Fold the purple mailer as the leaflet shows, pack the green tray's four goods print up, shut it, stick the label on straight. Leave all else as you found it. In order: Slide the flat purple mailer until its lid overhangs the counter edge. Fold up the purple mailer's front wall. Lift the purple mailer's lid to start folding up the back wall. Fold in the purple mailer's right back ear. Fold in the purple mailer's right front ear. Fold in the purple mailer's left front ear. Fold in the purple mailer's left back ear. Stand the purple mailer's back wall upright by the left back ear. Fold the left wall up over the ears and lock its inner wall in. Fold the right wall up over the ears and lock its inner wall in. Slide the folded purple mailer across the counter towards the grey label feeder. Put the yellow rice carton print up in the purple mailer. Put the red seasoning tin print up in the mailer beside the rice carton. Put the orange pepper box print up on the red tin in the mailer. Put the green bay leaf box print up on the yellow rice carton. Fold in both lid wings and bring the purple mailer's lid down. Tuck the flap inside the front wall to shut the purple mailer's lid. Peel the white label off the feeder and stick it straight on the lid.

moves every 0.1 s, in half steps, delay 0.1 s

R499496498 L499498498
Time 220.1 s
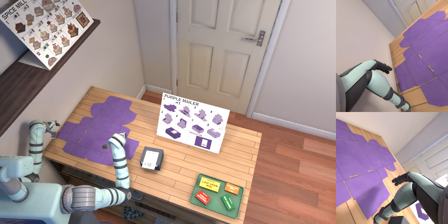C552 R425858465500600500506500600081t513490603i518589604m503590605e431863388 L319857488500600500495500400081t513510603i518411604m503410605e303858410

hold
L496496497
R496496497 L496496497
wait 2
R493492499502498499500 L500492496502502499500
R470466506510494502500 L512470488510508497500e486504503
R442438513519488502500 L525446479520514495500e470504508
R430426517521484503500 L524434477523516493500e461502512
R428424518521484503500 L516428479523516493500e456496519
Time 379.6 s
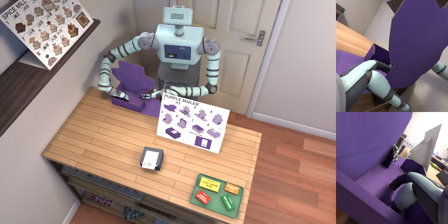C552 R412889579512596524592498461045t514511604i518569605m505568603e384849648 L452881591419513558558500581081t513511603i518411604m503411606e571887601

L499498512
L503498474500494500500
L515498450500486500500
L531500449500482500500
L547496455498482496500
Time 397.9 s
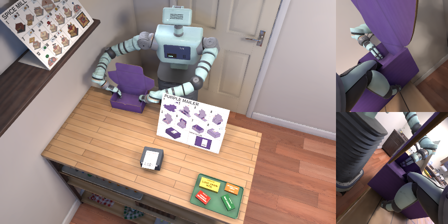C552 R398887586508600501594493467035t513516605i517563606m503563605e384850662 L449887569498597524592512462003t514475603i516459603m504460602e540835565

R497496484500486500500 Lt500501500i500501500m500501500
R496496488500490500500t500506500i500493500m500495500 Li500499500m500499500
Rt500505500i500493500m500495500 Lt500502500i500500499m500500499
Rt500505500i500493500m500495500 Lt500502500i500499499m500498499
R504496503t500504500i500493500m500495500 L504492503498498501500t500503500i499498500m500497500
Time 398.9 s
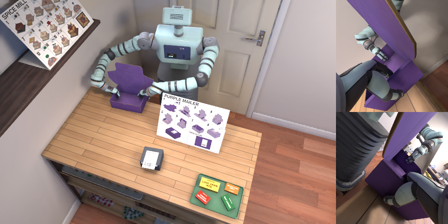C552 R397887583508600501596493473008t513528605i518549606m503549605e383849657 L450875569493600507596508473035t513487604i517439605m504439605e546823560

Rt500507498i500495499m500498499 L524408495491472504500m500498500e532394497
Rt502519493i499488496m500495497 L536406491496468506500i500499500e542400504
Rt503528487i499482492m500493495 L544404489503464510500e554404509
Rt504529486i499481491m501491495 L548406490504462512500e557412516
R504496498 L548406490503462510500e554426520
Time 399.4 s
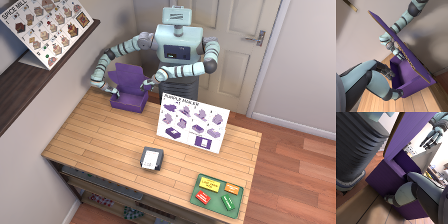C552 R397887583508600501596493473004t513531604i517547605m503548605e383849657 L459849566486599498599515502036t513485604i517437605m504437605e558793560

R499496476 L547408488503462510500e554434524
R495496453496502497500 L550410484503462510500e557436530
R497496444496504496500 L560420477501460511500
R499496443 L569432473498460510500
R502494445496502497500 L579448466495460509500
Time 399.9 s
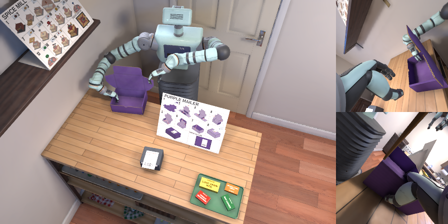C552 R396887573511599500595490472004t512531604i517546605m505549605e384850649 L473825561477597492589525538036t513485604i517436605m504436605e575774567

R503494447496502497500 L586462458493462508500
R506496448496504497500 L589474454493464508500
R508496449495504498500 L589482454492466506500
R509494451m499489494 L588484452489466505500
R510496453497502499500 L590486451490464507500
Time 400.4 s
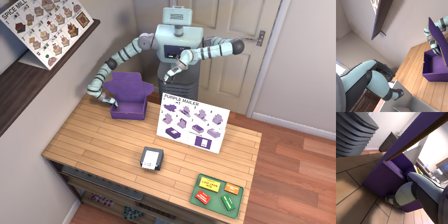C552 R397887557513599497595486471004t511531604i517546605m505549605e388852634 L497817548474594476569535563036t513485604i517436605m504436605e596771575

R512496452496504497500 L590488451492464506500
R512496452495504498500 L590486451491466504500e550510529
R512496452495502498500 L590486451491466504500e546510531
R512496456t507527487 L583488455492466506500e539512525
R507496474497502499500 L551492473495478503500
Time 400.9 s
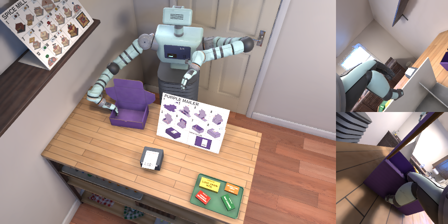C552 R399887545516599494594483469004t511531604i517546605m502549605e393851620 L519813535478590462545544578036t513485604i517436605m504436605e612774584

L519496493
hold
hold
hold
hold
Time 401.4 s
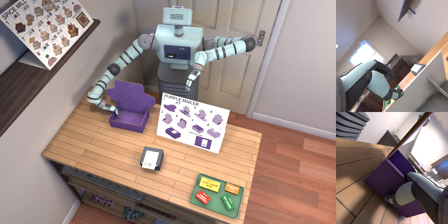C552 R400887541516598493593483469004t512531604i517547605m502549605e395850617 L525813531480588458537547580036t513485604i517436605m504436605e615775586

hold
L505496502
hold
hold
hold
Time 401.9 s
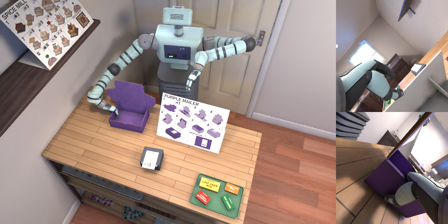C552 R400887541516598493593483469004t512531604i517547605m502549605e395850617 L526813531480588458537547580036t513485604i517436605m504436605e615775586

Rt503514495i500490496m501495498
Rt499500500i500499500m500499500
Rt500499500i500501500m500501500
Rt500499500i499501500m500502500
Rt500499499i500502499m500502499
Rt500498499i500503499m500503499
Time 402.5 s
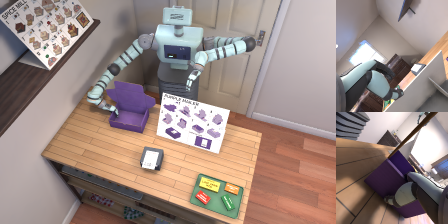C552 R400887541516598493593483469008t512529605i517549606m503550606e395850617 L526813531480588458537547580036t513485604i517436605m504436605e615775586

Rt501491500i500509500m500508500
Rt501485500i500514500m500513500
Rt501486500i500514500m501512500
Rt500491500
hold
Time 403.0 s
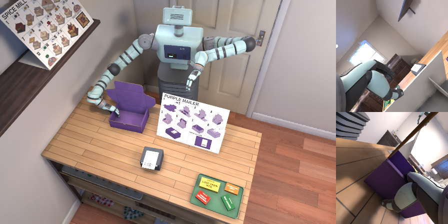C552 R400887541516598493593483469033t513516604i517562605m503562605e395851617 L526813531480588458537547580036t513485604i517436605m504436605e615775586

hold
hold
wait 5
R501478502
R500446500
R500424500
